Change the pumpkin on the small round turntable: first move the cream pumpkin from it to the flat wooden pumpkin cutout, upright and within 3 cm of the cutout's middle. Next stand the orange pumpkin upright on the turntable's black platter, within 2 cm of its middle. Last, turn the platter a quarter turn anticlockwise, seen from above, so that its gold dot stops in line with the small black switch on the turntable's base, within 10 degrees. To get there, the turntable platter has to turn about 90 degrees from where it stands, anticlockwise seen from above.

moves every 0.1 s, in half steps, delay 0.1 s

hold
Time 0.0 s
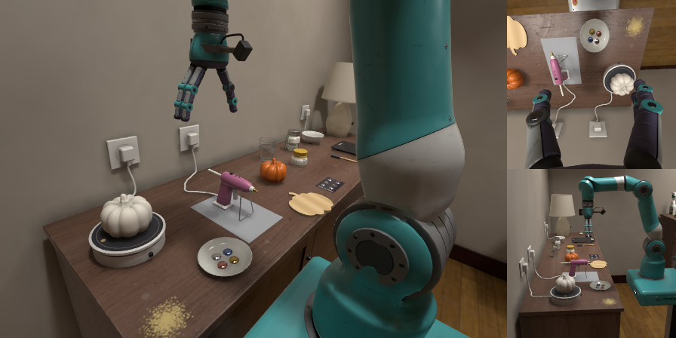C524 R483524365500600500438500422106t500437622i510562623m490562623e530472319

Rt500497499i500503499m500503499
Rt500489494i500512494m500512494
Rt500479486i500522486m500522486
Rt500475480i500526480m500526480
Rt500480482i500521482m500521482
hold
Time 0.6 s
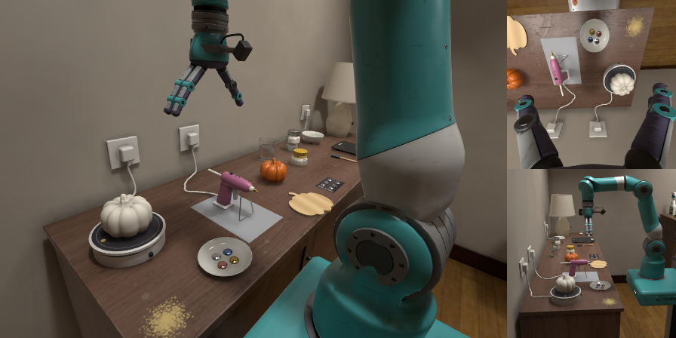C524 R483524365500600500438500422106t500412605i510588606m490588606e530472319

hold
hold
R496502499t500498497i500502498m500502498
R480506497500506500500t500510509i500493505m500493505
R464514495500512500500t500511509i500490507m500490507
R451522491500520500500i500489508m500489508
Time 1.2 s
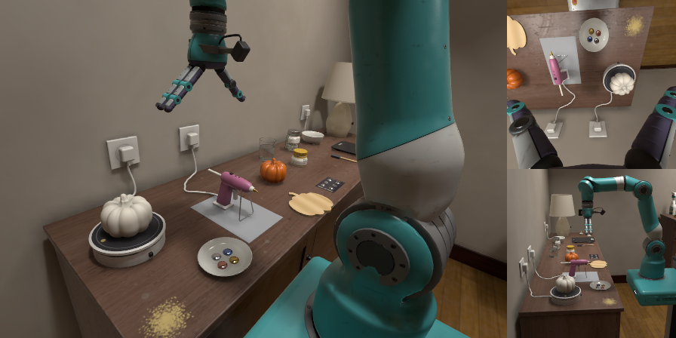C524 R482525365500600500437500423106t500411604i510590605m490590605e529472320

R443528489500528500500i500488508m500488508
R438534490500534500500i500495504m500495504
R435540489499536502500t500503502i500495504m500495504
R435544489499536502500t500504503i500497502m500497502
R435546489499538502500t500505504
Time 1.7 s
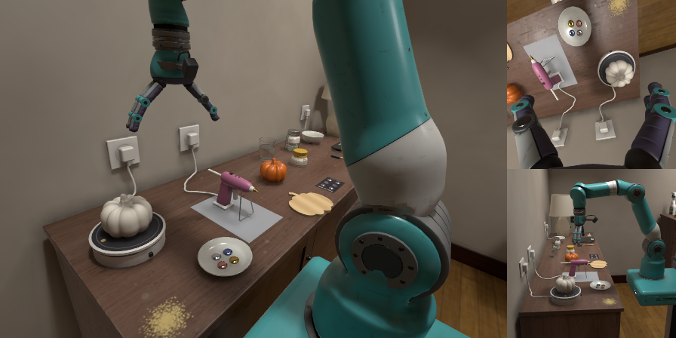C524 R466533362501600500419500442106t500420611i510576615m490576615e519476324

R437548490499538502500t500501500i500498501m500498501
R440550491502536501500t500505503i500495503m500495503
R443554489502536501500t500502502i500500501m500500501
R447556490499536502500t500506503i500496502m500496502
R456552493499534502500t500500501i500501499m500501499
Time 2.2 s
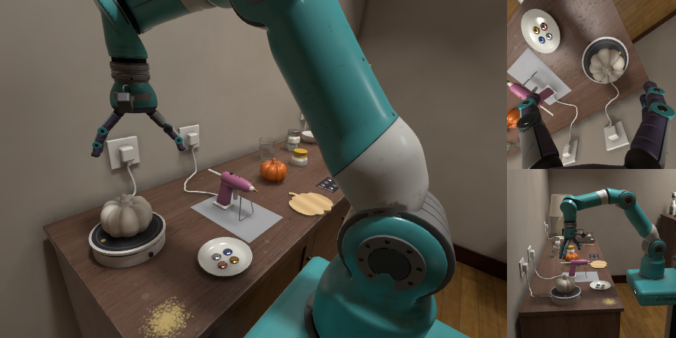C524 R448548359501600500403501476106t500426616i510572618m490572618e504486328

R468548496499528502500i500501499m500501499
R478542496499518502500t500498499
R488536499500512500500
R496520499
hold
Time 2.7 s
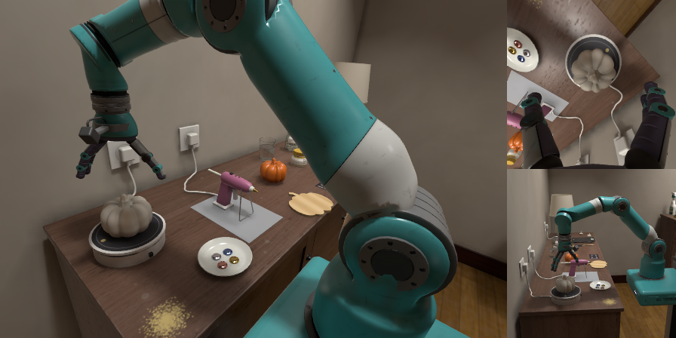C524 R442559358500600500400500495106t500426616i510573617m490573617e499490329

R500500500501500502500
hold
hold
R498518501t500504503i500496503m500496503
R496538501t500508504i500494503m500494503
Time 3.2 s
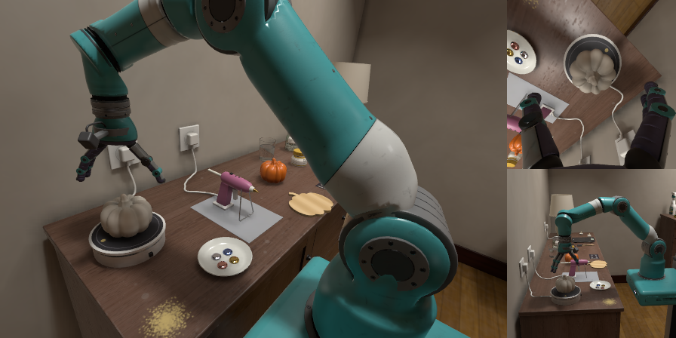C524 R442560358500600500400500496106t500426616i510573617m490573617e499490329

R496556501t500504502i500497502m500497502
R496566501t500510504i500493503m500493503
R498566501t500518507i500486506m500486506
R498556501t500500501i500498501m500498501
R500542500t500492497i500505498m500505498
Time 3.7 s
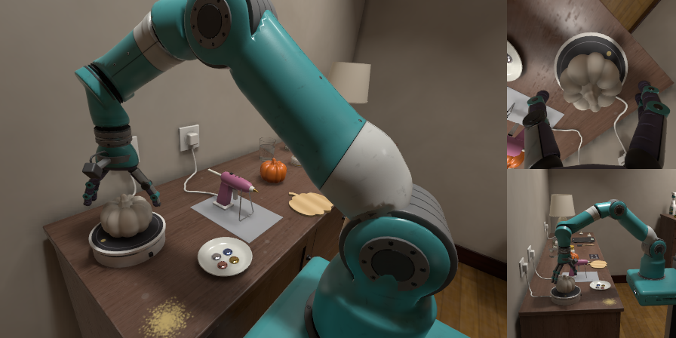C524 R440574358500600500400500496106t500438622i510564621m490564621e495494330

R500530500t500489495
R500514500
R500504500i500502499m500502499
hold
hold
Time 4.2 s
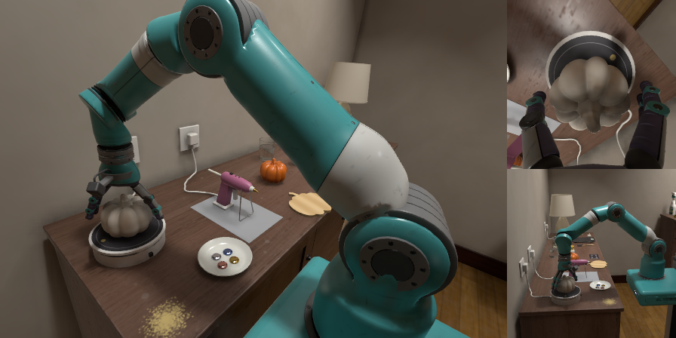C524 R440581358500600500400500496106t500430618i510569620m490569620e494496331

Rt500504503i500498501m500498501
Rt500506504i500494503m500494503
hold
Rt500505502i500495503m500495503
Rt500504501i500496502m500496502
Ri500496501m500496501
Ri500495500m500495500
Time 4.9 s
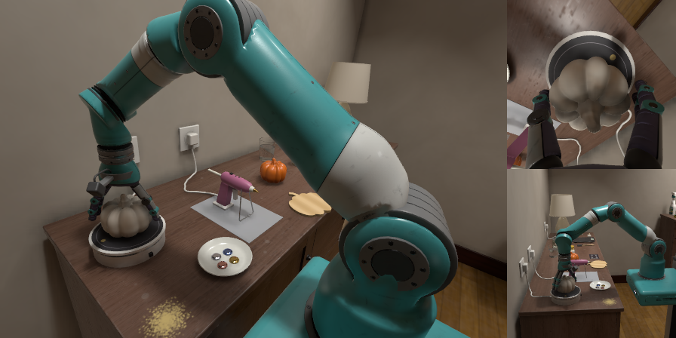C524 R440581358500600500400500496106t500438623i510562623m490562623e494496331

Rt500503500i500495500m500495500
Rt500504500i500496500m500496500
Ri500496500m500496500
Rt500503500i500496500m500496500
Rt500503500i500496500m500496500
Rt500503499i500496499m500496499
Rt500501500i500496500m500496500
Rt500498500i500496500m500501500
Ri500495500
Rt500503500i500499500m500498500
Rt500510501i500495501m500492501
Rt500516502i500491501m500488501
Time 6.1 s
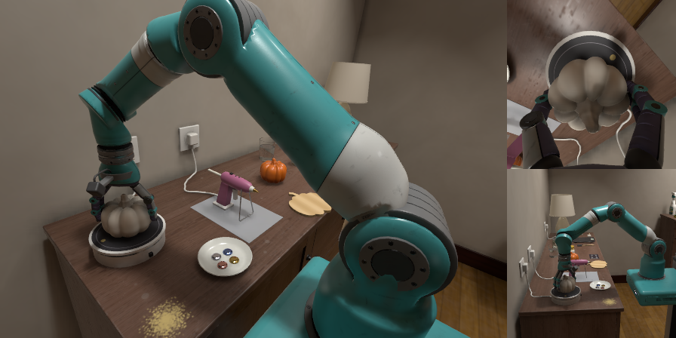C524 R440581358500600500400500496091t500444622i510550623m490551623e494496331

Rt500517502i500487501m500487501
Ri500486501m500486501
R500490500t500516502
R500476500
R509462504500502500500
R520452509500506500500
R529454514500510500500
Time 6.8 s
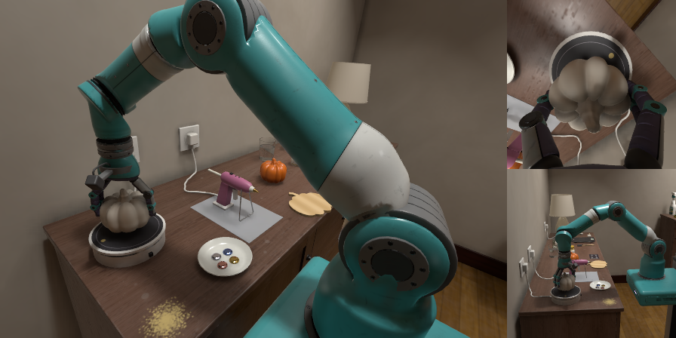C524 R441577359500600500400500496089t500446622i510549623m490550623e495494331

R535462517500512500500
R528478513499510498500
hold
hold
hold
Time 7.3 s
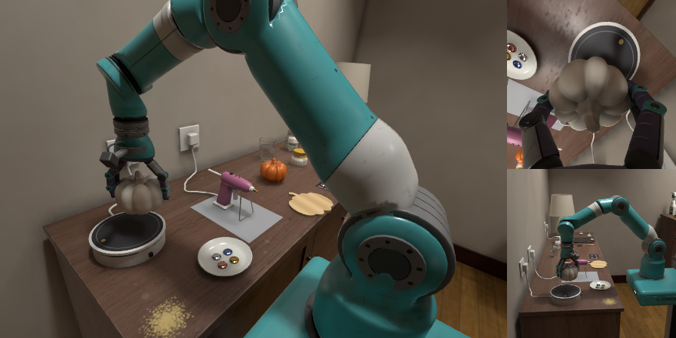C524 R448569362500600500400500504089t500446622i510549623m490550623e501489331

R500498500
R507494504500502500500
R524484512502510501500
R546474522502520501500
R564466531500528500500
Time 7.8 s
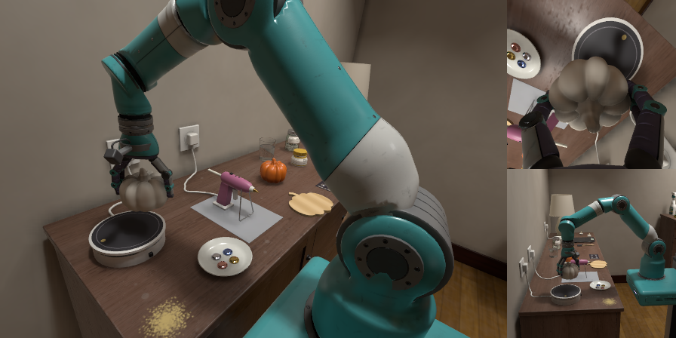C524 R451567364500600500400500509089t500446622i510549623m490550623e502488331

R577464539500532500500
R584466543500534500500
R588470544500536500500
R590472544501536498500
R591476547499536498500
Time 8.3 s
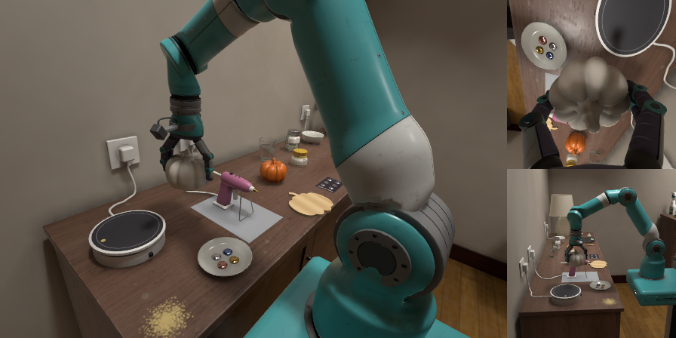C524 R475558375499600500409499542089t500446622i510549623m490550623e519479331

R591480547499538498500
R591482547501538498500
R591484547501536498500
R593488547500536500500
R593494547500536500500
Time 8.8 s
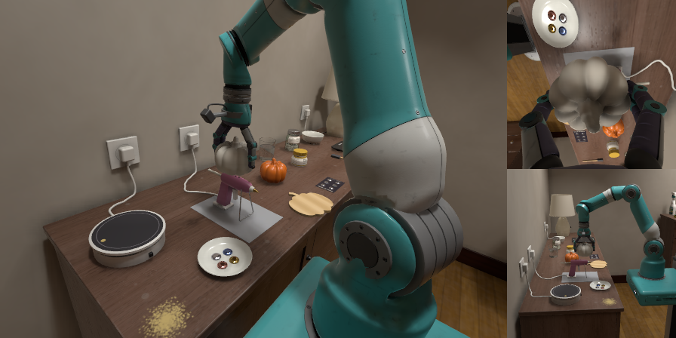C524 R497554386500600500426500567089t500446622i510549623m490550623e528476332

R593498547501538498500
R593502547501538498500
R591506548501536498500
R591512548501536498500
R591520547502536499500
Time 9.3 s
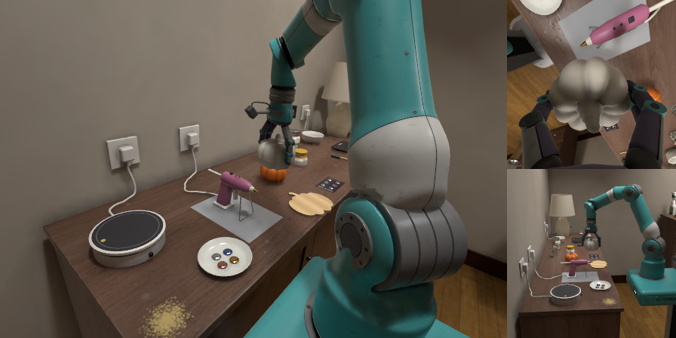C524 R522555399500600499453500588089t500446622i510549623m490550623e536477337

R588528544502536499500
R584538543501536498500
R578550541501536498500
R569562537501536498500
R556572529500534500500
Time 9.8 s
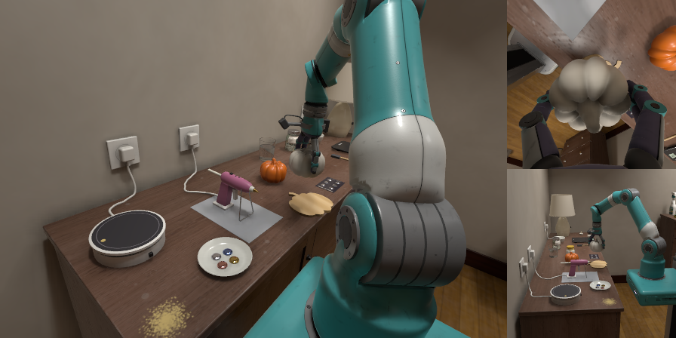C524 R545565410500600500486500599089t500446622i510549623m490550623e544483348

R542576521502530501500
R526574513502524499500
R513566507501516498500
R505554503500510500500
R502542501
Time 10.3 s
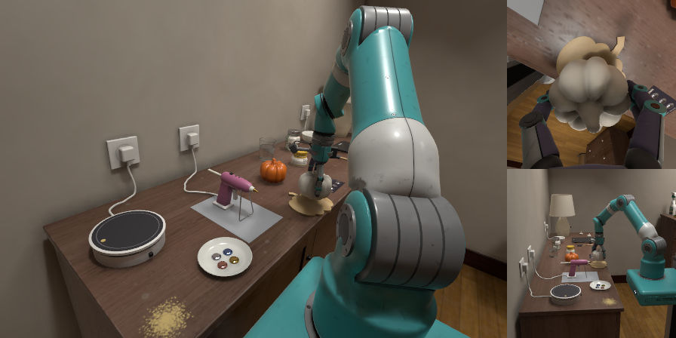C524 R553584414500600499508501600089t500446622i510549623m490550623e549491358

R500530500
R498520499
hold
hold
R500500500
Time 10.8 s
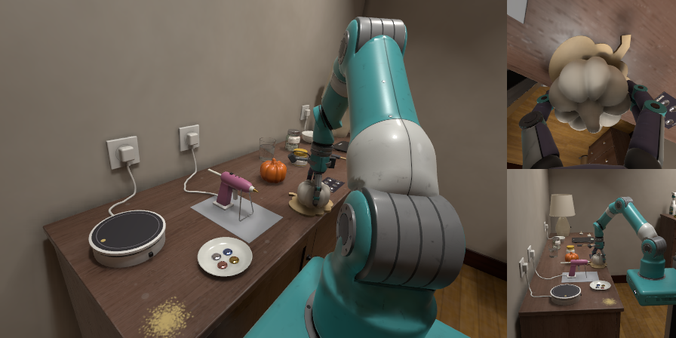C524 R553590414500600500509500600089t500446622i510549623m490550623e549495361

hold
Rt500511502i500492501m500491501
Rt500502500i500498500m500498500
R500498500t500499500i500501500m500501500
R500496500t500498500i500502500m500502500
Rt500497500i500503500m500503500
R500496500t500495500i500507500m500506500
R500492500t500488497i500514498m500513498
R500486500t500489497i500516497m500515497
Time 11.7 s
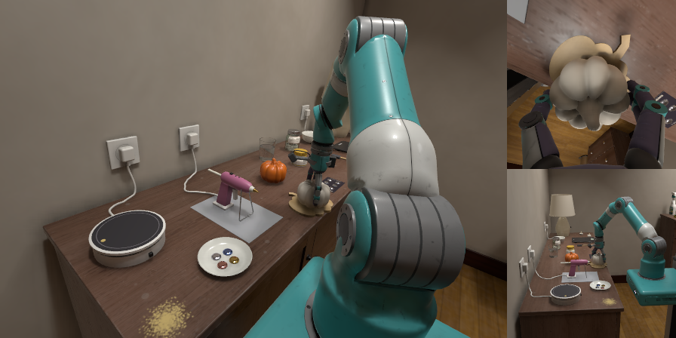C524 R553589414500600500509500600098t500441622i510553623m490555623e549494361

R500476500500502500500t500492497i500512497
R499460502m500505498
R496450507499504502500i500502499
R484454523502514509500
R473464540503524513500
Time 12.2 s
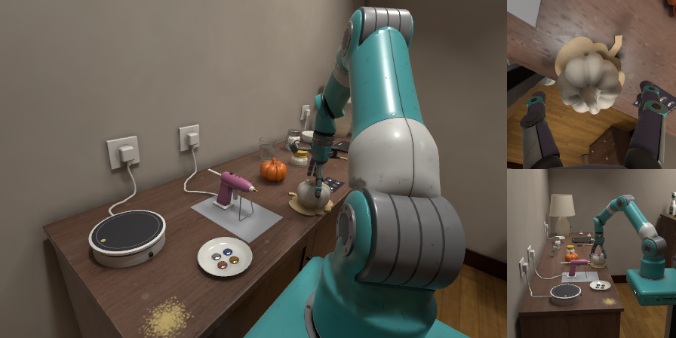C524 R553581415499600500511500599106t500430619i510569620m490569620e549491358

R468474550502528515500
R468480552504530518500
R468484550506530518500
R468486552508530517500
R466486553508530517500
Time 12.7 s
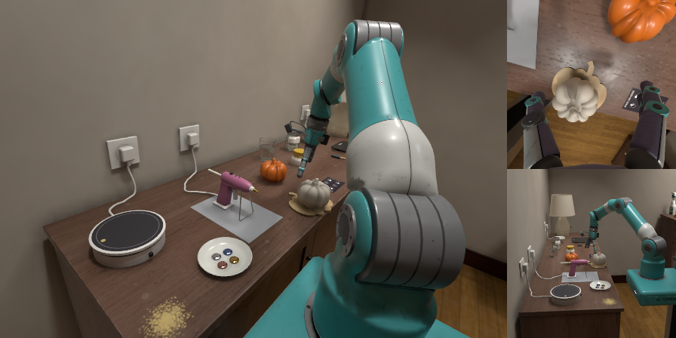C524 R545574427486599505535500594106t500430618i510569620m490569620e549496362

R466488551508530517500
R466492551511530515500
R467494547511528513500
R470496542509524513500
R476500537508520510500
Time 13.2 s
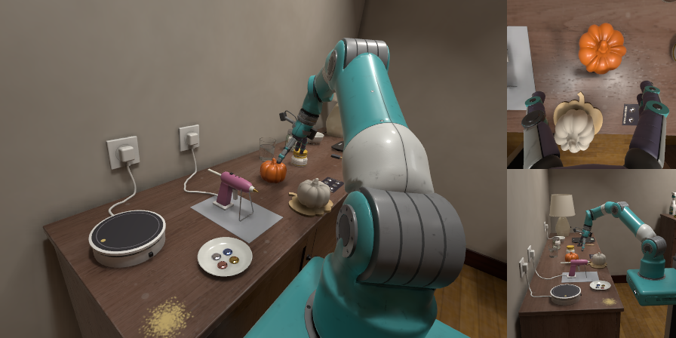C524 R535571441476595518559500580106t500430618i510569620m490569620e547502367

R480504530506516508500
R484506523505510503500
hold
R499502504
hold
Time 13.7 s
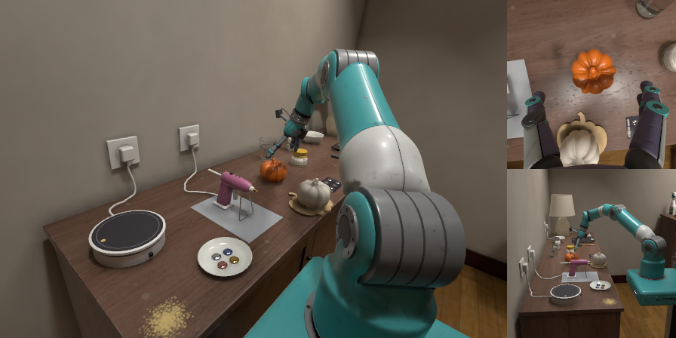C524 R530572448473593526569500573106t500430618i510569620m490569620e545506369

R500500500
R498504501
R496520507
R493540513
R489556518
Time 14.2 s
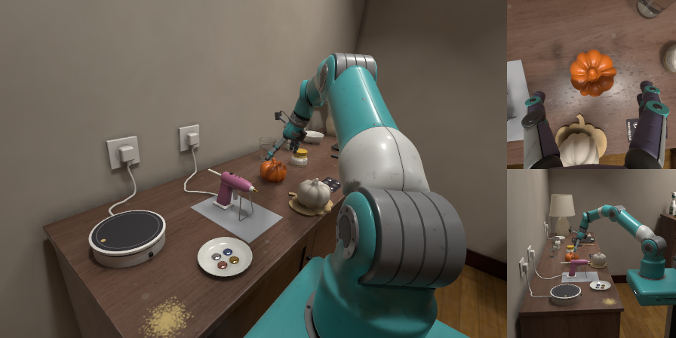C524 R530575449473593526569500573106t500430618i510569620m490569620e545507370

R487562517
R487560517
R488550513
R491538510
R495526505
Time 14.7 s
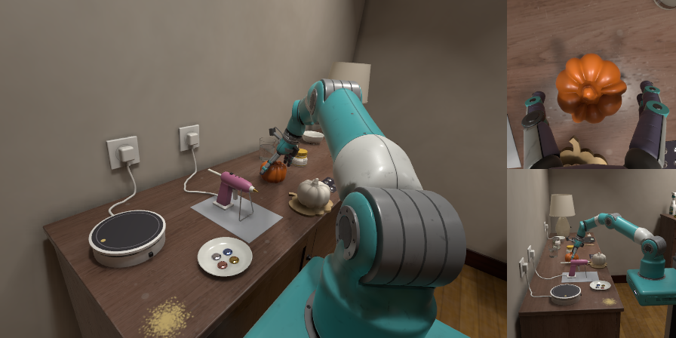C524 R527590453473593525569500573106t500430618i510569620m490569620e544519375

R497512503
hold
hold
Rt500504502i500496502m500498501
Rt500507504i500493503m500495503
hold
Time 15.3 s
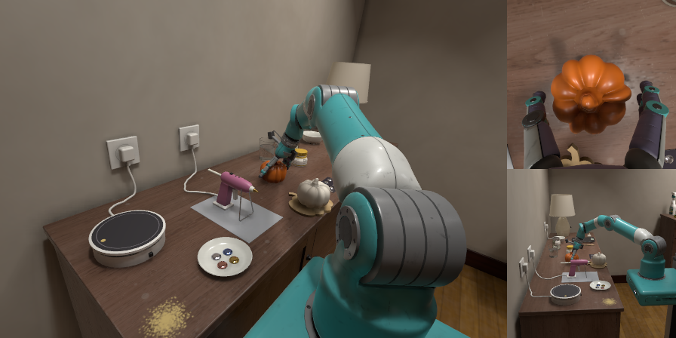C524 R526592454473593526569500573106t500431619i510568621m490568620e543521376

Ri500495502m500495503
Rt500503501i500496501m500494502
Rt500503500i500493501m500494501
Rt500503500
Rt500503500i500495500m500496500
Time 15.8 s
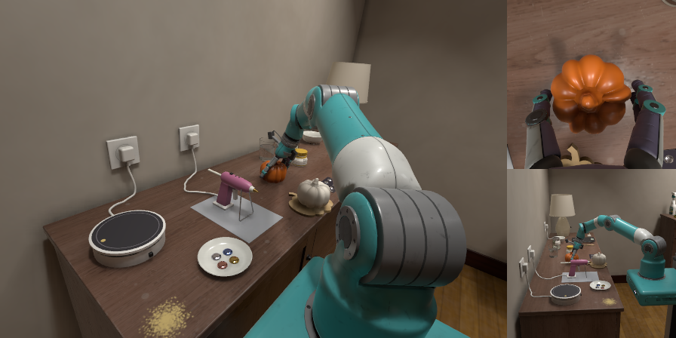C524 R526592454473593526569500573105t500438622i510558623m490559624e543521376

Rt500504500i500496500m500496500
Rt500504500i500496500m500496500
Rt500504500i500496500m500496500
Rt500504500i500496500m500496500
Ri500496500m500496500
Rt500498500i500501500m500496500
Rm500496500
Rt500501500i500499500m500501500
Rt500509501i500494501m500497501
Rt500515502i500489501m500492501
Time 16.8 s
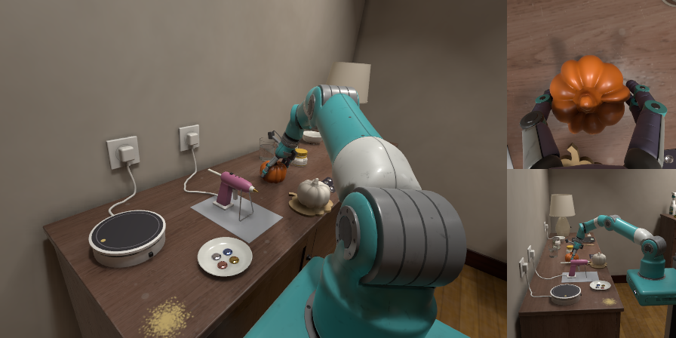C524 R526592454473593526569500573089t500446623i510551623m490550624e543521376

Rt500517502i500487501m500488501
R502490499t500515502
R502476499t500516501i500487501m500488501
R502460494500498500500
R502446492500496500500
R501442490499494502500
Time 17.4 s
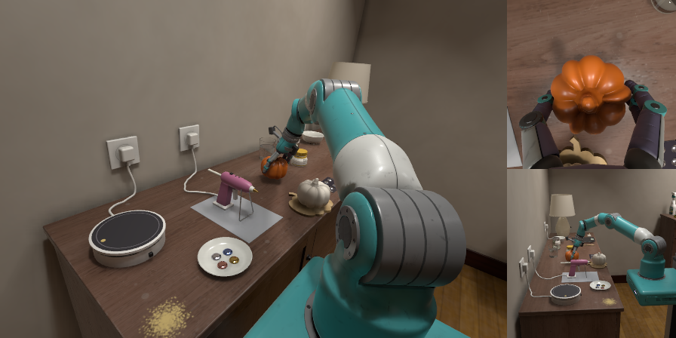C524 R527586453473593525568500573088t500447622i510550623m490549624e543519375

R497446487499494502500
R496464491500496500500
R497484495
hold
hold
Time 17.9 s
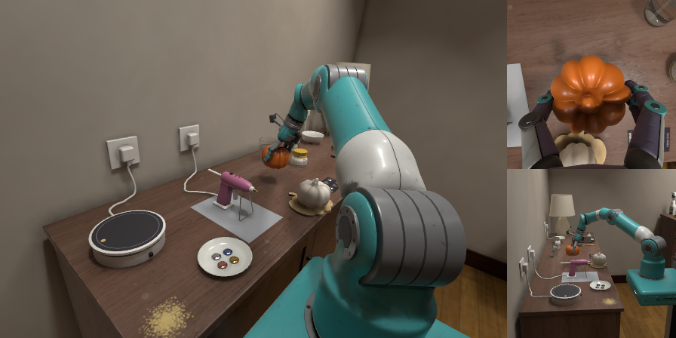C524 R526577451472593525565500576088t500447622i510550623m490549624e544512372

R493478488500494500500
R486454476500488500500
R473438460500484500500
R462436449500482500500
R450442437500480500500
R442450429498480499500
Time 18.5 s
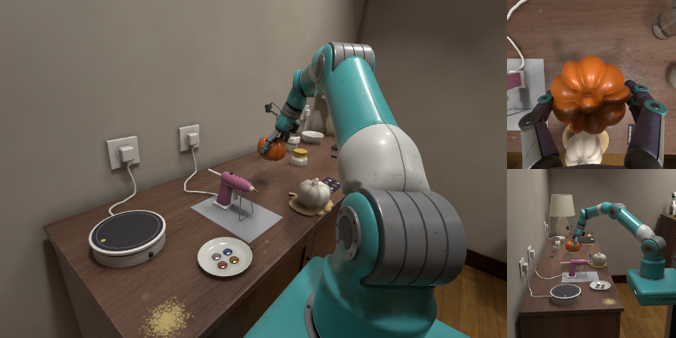C524 R519564442469593521555499583088t500447622i510550623m490549624e540498364

R437460426498480499500
R433470423498478499500
R431478422499478502500
R429484422499478502500
R429492424498478499500
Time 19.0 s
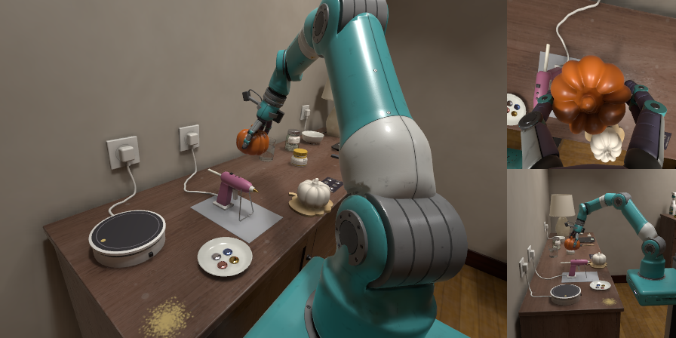C524 R504556424466593516540499592088t500447622i510550623m490549624e535487352

R427496423498478499500
R427502423498478499500
R427504423500480500500
R427508425499480502500
R428512426498478501500
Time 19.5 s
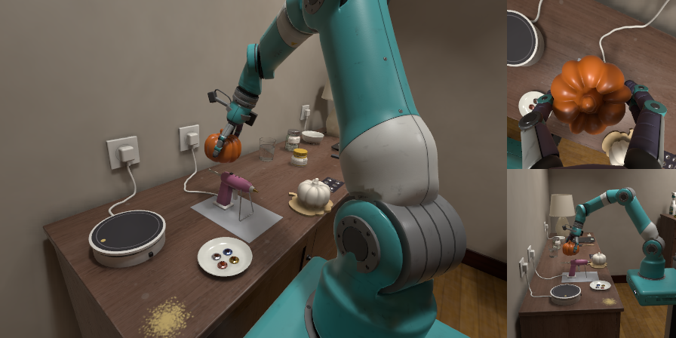C524 R484555403464593509522499598088t500447622i510550623m490549624e529481341

R430514426498478501500
R428518426500478500500
R428522426500478500500
R428524427499480502500
R429528430498480501500
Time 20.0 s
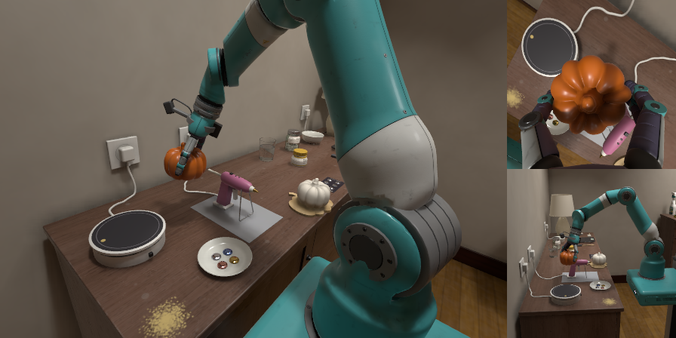C524 R464560383463593501501499600088t500447622i510550623m490549624e522480335

R431532430498478499500
R434536435500480500500
R441538441499482502500
R453540451499486502500
R463542461499490502500
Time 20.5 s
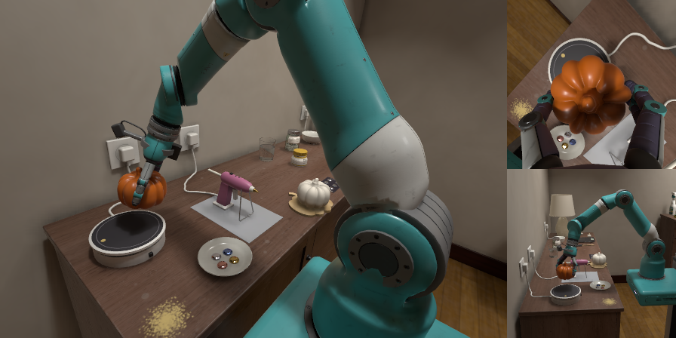C524 R446569365464593494483500599088t500447622i510550623m490549624e511483333

R477540477
R488538489500498500500
R497530497
R498520499
R500510500
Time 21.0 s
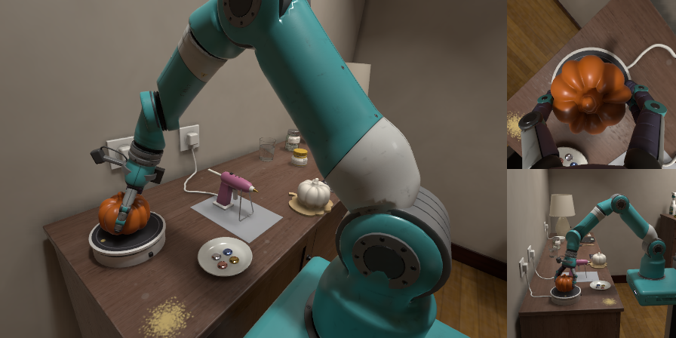C524 R440580359464593492478500598088t500447622i510550623m490549624e504488334

hold
hold
hold
Rt500508502i500493501m500494501
R502500501t500501500i500500501m500500501
R502498501t500499500i500502500m500502500
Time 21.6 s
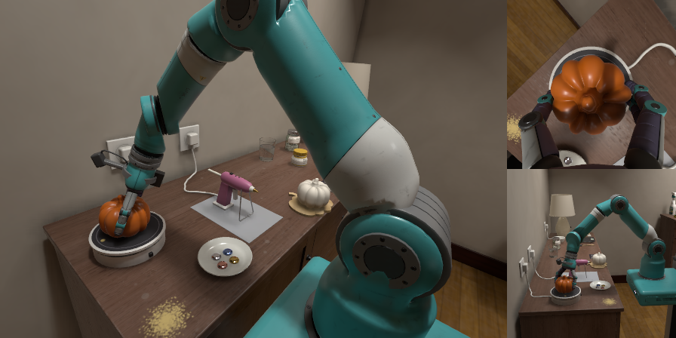C524 R440581359464593492478500598088t500447622i510550623m490550624e504488334

R502496501t500498500i500503500m500503500
Rt500496500i500503500m500503500
R502494501t500492500i500507500m500508500
R504488501t500488497i500515496m500515496
R508478502t500490497m500513496
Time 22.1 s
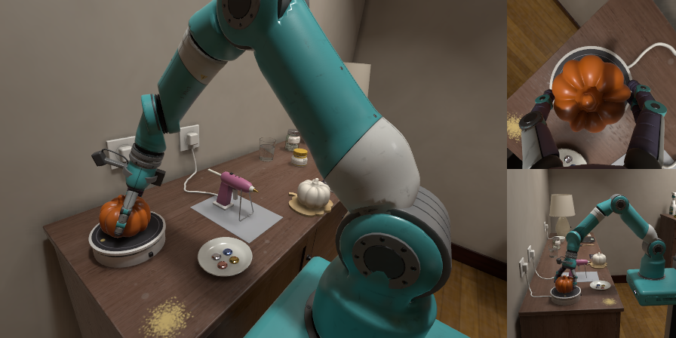C524 R441580359464593492478500598099t500441622i510556623m490555624e504488333

R512462503t500492497
R515448498501500498500t500496498m500504498
R516438479498502491500m500502499
R516434455498506485500i500501500
R508450428497508481500
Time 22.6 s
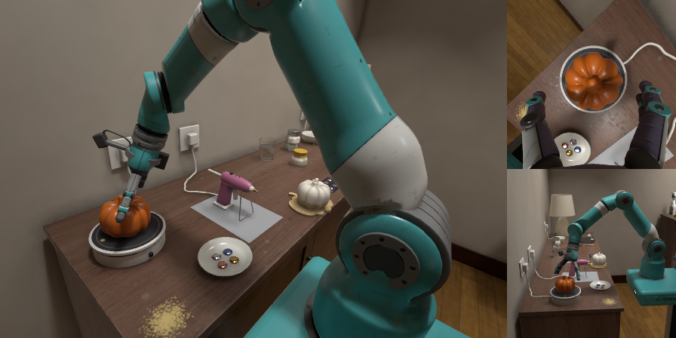C524 R444569358466594492479501598106t500430619i510568620m490568620e510483330

R499472407496510476500
R491496399494510476500
R489512398494510476500
R487532406493510478500
R486548418493510480500
